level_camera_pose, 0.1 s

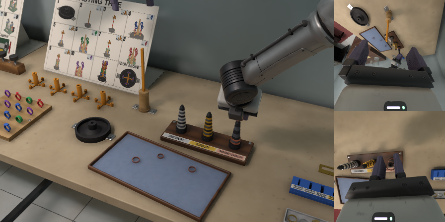R 192 538 771, 21 81 54, 93 0 -36, 23. L -97 350 1042, 10 96 -25, 92 0 38, 94. Base. Camera 670, 0 57 82, 100 0 0
R548635443521581554593500464023 L476588511510596475592500538094 B500500500

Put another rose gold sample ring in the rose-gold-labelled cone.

R548639444520585550593499464020
